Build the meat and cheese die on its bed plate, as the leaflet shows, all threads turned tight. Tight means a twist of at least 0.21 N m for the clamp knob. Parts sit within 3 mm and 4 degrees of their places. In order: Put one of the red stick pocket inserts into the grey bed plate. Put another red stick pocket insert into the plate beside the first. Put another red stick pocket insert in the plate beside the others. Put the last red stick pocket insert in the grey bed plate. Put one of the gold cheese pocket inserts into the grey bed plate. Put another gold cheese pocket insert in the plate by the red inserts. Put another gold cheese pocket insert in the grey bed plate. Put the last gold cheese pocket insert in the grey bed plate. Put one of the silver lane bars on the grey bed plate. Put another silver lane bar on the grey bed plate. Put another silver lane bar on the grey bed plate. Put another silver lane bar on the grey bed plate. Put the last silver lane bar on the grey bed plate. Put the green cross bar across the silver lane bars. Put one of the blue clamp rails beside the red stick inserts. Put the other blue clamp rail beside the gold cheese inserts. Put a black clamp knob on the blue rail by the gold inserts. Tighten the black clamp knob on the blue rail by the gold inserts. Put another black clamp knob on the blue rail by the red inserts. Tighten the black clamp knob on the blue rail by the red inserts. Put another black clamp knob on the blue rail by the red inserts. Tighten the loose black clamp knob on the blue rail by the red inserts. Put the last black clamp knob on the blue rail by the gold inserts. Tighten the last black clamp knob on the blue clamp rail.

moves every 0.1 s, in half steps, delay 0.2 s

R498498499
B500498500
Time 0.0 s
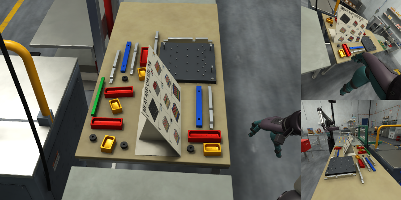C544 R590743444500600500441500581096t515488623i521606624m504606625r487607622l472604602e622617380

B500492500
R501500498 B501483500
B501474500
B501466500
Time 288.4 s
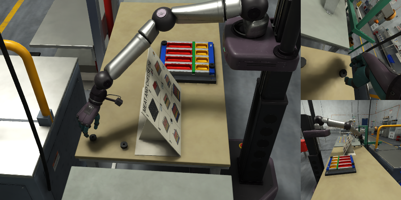C544 R428787501492599506442500419024t515520624i515574625m507543574r490540566l479539560e508694569

R505524504
R505538504
R505542504
R503540503499500502500
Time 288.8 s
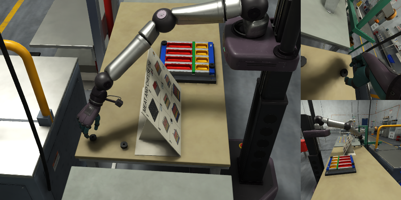C544 R428789501492599506442500419024t515520624i515574625m507543574r490540566l479539560e509696569

R503532503
R503518503
R503508503
hold
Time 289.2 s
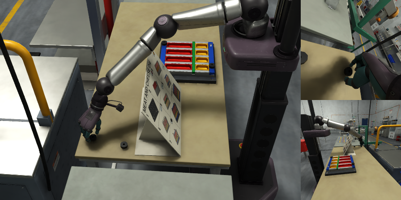C544 R428796501492600506442500419024t515520624i515574625m507543574r490540566l479539560e510702567

Rt501504501i500495500
hold
Rt500504500i500495500
Rt500505500i500495500
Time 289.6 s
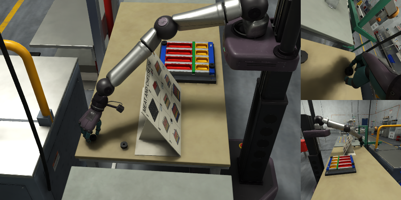C544 R428797501492599506442500419021t515522624i515571626m507543574r490540566l479539560e510703566

Rt500505500i500495500
Rt500505500i500494500
Rt501512496i502487496m500500499r500500499l500500499
Rt502525491i504475490m500500497r500500497l500500497
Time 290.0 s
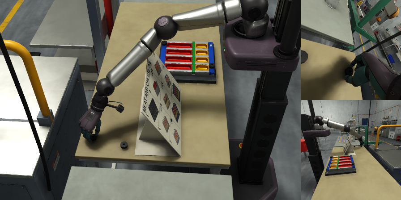C544 R428797501492599506442500419015t515525625i515567626m507543574r490540566l479539560e510703566

R502494501t504536484i506465483l501500497
R502474501t504535485i506467484m500500497r500500497
R504450501t504536485i506466484m500500497r500500497l501501498
R514418505m500500497l501501498e489430543
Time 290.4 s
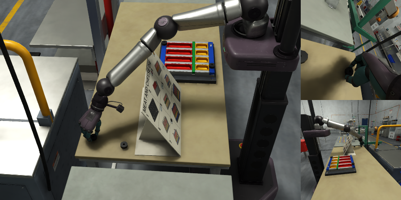C544 R428796501492599506442500419012t515527624i516565625m507544571r490540563l479539557e510703566

R532396509499498502500m500500497r500500497l500500498
R548382515m500500497r500501497l500500498
R559378520499498502500
R564378521499498502500m500500497r500501497l500501498
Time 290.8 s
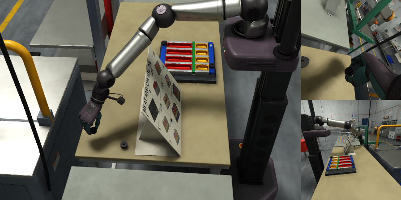C544 R430783502491599505442499418012t515527624i515565625m507544567r490540560l479540554e508692572

R568380523499498502500
R567380524e531376549
R568380525t503535485m500501498r500501499l500501499
R567380527498502499500
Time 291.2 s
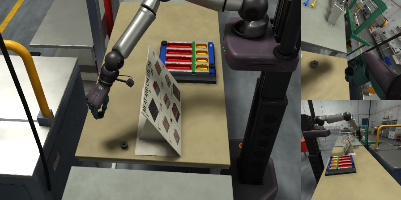C544 R441763505489599505443498418012t515527624i515565625m507544564r490541557l478541552e510668582

R569382531498504496500
R572394539498510490500r499501499
R578408545498516485500
R589416535499516486500
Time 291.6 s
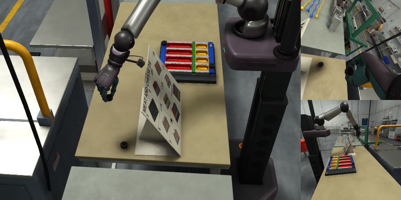C544 R452743510490599504442498419013t515527624i515565625m507545562r490542557l478541551e517647589

R600418516502510491500e571400507
R609420495503500500500e577398491
R617428483503492505500e578404484
R623450481502482507500e576420487
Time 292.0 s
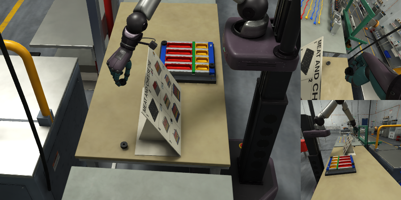C544 R467728515497600504436501424013t515527624i515565625m507545562r489543556l478542551e529629593

R631472482502474507500e566438492
R634502487500466506500e550460501
R635522489499460504500e533476502
R631540490497456503500e514488496
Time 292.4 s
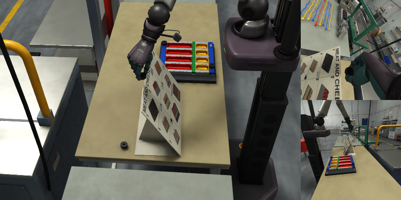C544 R488720512492600505444500417013t515527624i515565625m507545562r489543556l478542551e542614591

R625550488499454502500e501490477
R617560483500452500500e485490447
R609566476501452498500e474492421
R597570471501454498500e459504413
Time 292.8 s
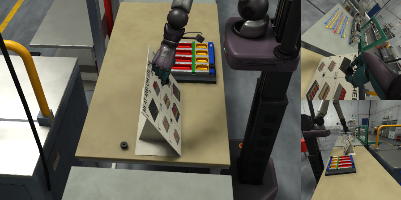C544 R509727510488599502467498406013t515527624i515565625m507545562r489543556l478542551e547609589

R585568471501458498500e450518421
R564558476501466498500e452526439
R544542483501476498500e460524457
R525524490501486498500e476516476
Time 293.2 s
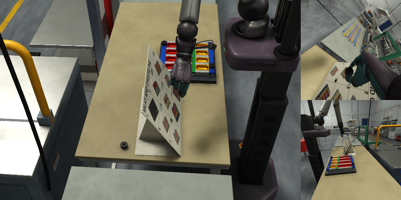C544 R525739505489599500493499400013t515527624i515565625m507545562r489543556l478542551e541609575

hold
hold
hold
R499500523500498500500
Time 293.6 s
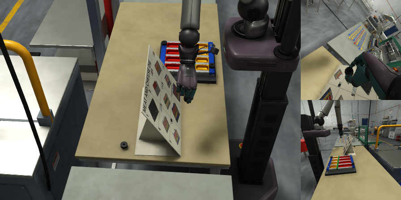C544 R529743503490599500502500400013t515527624i515565625m507545562r489543556l478542551e536612569

R497504546500494500500e499512555
R495508573500490500500e507508559
R496512590500488500500
R494514604500486500500
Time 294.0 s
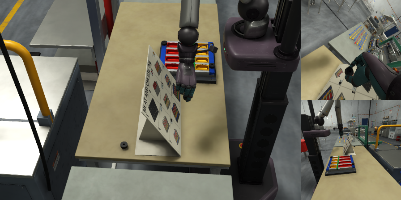C544 R528743507490599500504500400013t515527624i515565625m507545562r489543556l478542551e536613573

R493516617500482500500
R492518627500480500500
R493518632501480498500
R493518635501480498500e503506527
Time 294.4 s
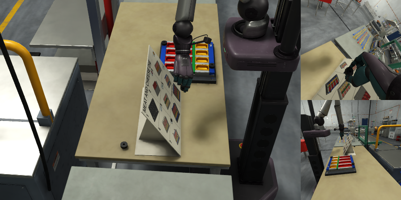C544 R527746524489599498512499401013t515527624i515565625m507545562r489543556l478542551e539612579

R491518634501480498500e501510533
R491518634501480498500
R491518634500480500500
R491518634500480500500
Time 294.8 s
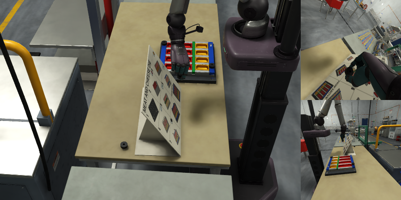C544 R525749547490599497524499403013t515527624i515565625m507545562r489543556l478542551e540612583

R490520632502480501500
R490520632503480500500
R490520632503480500500e475534523
R490518632501482498500e464540508
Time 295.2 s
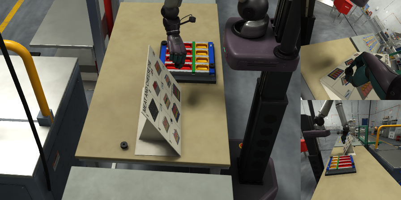C544 R523752570490599496535499406013t515527624i515565625m507545562r489543556l478542551e539616589

R488518631501482498500e456546501
R484524627500482500500e452558503
R475534622502482501500e447572506
R463552603502484501500e443588511
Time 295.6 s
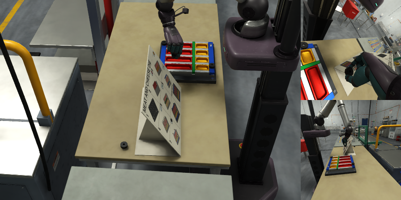C544 R521756592491600495545499411013t515527624i515565625m507545562r489543556l478542551e534623592

R447572573501488498500e435604501
R440582541e442604502
R447580518e455594503
R462570507
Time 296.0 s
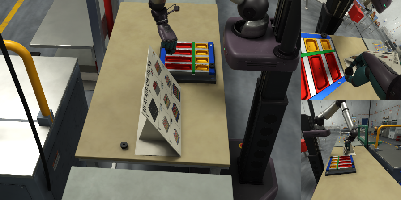C544 R514765609492600494553499415013t515527624i515565625m507545562r489543556l478542551e524637594

R480558501
R492540501
R497522500
hold
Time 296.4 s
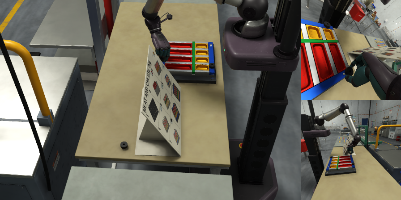C544 R507777610493600494553499415013t515527624i515565625m507545562r489543556l478542551e518651595

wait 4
R501498498
R500498497
Rt502535485
hold
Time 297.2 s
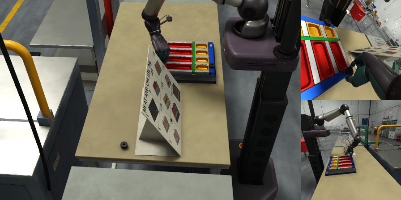C544 R507779611492600494553499415013t515527624i515565625m507545562r489543556l478542551e517653595

hold
R503500500
R501504498
R500508497
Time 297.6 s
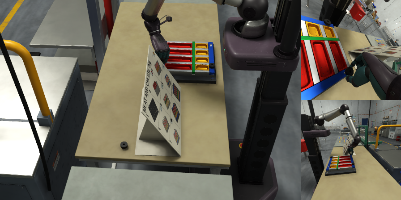C544 R506779610492600494553499415012t513527624i515565625m507545562r489543556l478542551e517653595

R500510497
R501512498
R501512498
R503512500t506535485
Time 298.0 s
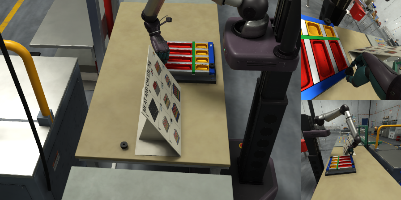C544 R506780610492600494553499415012t512527624i515565625m507545562r489543556l478542551e517654595

R501512498
R503512500
hold
hold
